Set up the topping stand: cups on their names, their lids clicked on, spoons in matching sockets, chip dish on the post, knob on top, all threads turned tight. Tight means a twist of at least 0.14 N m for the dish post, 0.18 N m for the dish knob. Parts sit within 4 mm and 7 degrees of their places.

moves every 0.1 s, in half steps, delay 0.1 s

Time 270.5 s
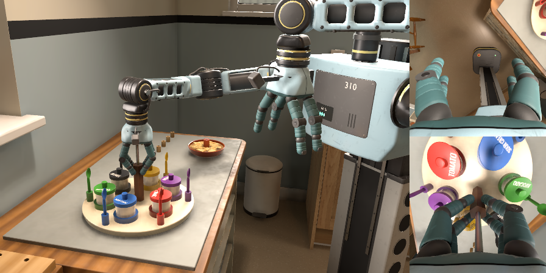C520 R455610485499600501401499486009t519488631i519513631m481513631r481487631e504562544 L541560417500600500453500588112t519566631i519434631m481434631r481566631e611507386

R503498501500506500500t500505500i500495500m500495500r500504500
R502498499500546500500t500505500i500495500m500495500r500505500
R503498501498588501500t500503500i500495500m500495500
R503500501498622501500t500499500i500495500m500500499r500505500
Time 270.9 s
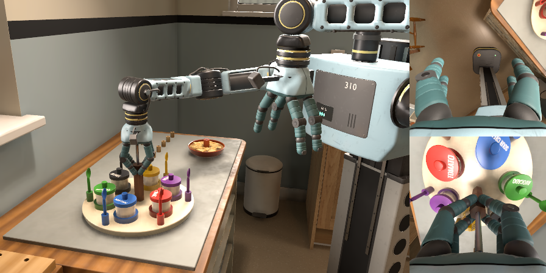C520 R455610485499600501400499498000t519492631i519508631m481509631r481492631e504562544 L541560417500600500453500588112t519566631i519434631m481434631r481566631e611507386

R503500501498636501500t500506497i500492496m500491496r500507497
R501500502498642501500t499516491i500479487m500477486r500520488e500512491
R503500501498642501500t499525485i500469477m500465476r500530478
R503498501498644501500t499525484i500467474m500465474r500532475
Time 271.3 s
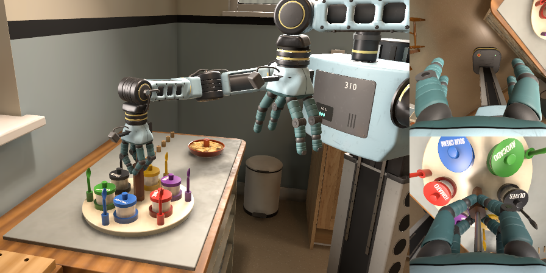C520 R455610485499600500426499567000t519494630i519505630m481507630r481495630e504563544 L541560417500600500453500588112t519566631i519434631m481434631r481566631e611507386

R503498501500644500500i500468475
R503496501500644500500t500523485
R503496501500644500500
R503496501499642503500
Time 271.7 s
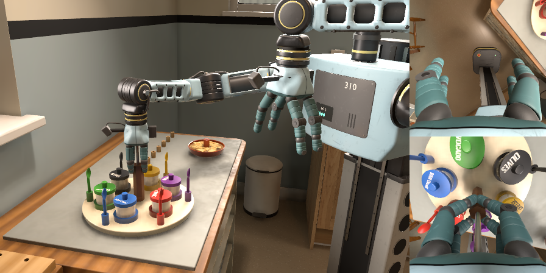C520 R455610485500600500497500600000t519494630i519504630m481506630r481496630e505565543 L541560417500600500453500588112t519566631i519434631m481434631r481566631e611507386

R503498501499642503500e502514490
R503498501499644503500
R503498501500644500500
R503498501500644500500t499523486
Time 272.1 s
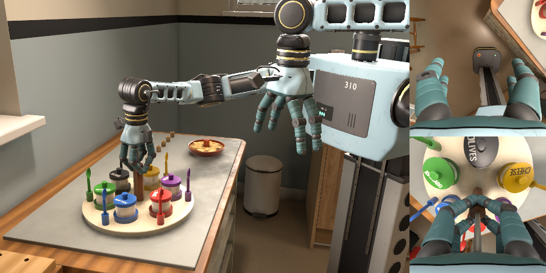C520 R455610485499600500570501572000t520495630i519504630m481506630r481496630e505567543 L541560417500600500453500588112t519566631i519434631m481434631r481566631e611506386

R503498501500644500500
R503498501498644501500
R503498501498644501500
R503498501498644501500
